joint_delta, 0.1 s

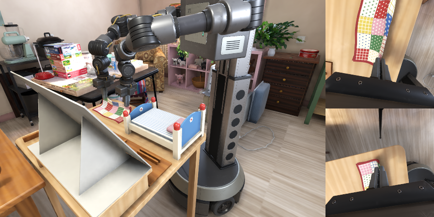R joints 85 18 -113 71 -69 -5 23, 603 -234 65, 7 -12 -99, -86 -52 0, 2. L joints 84 -6 -112 79 -59 -6 116, 500 -64 65, 8 -15 -99, -86 -51 0, 2. Torso joints 723. Base. Camera 610 848 491, -29 -84 -46, -94 34 -3

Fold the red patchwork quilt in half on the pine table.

R471538497558521457518503 L461476490501509459519503 B500500500
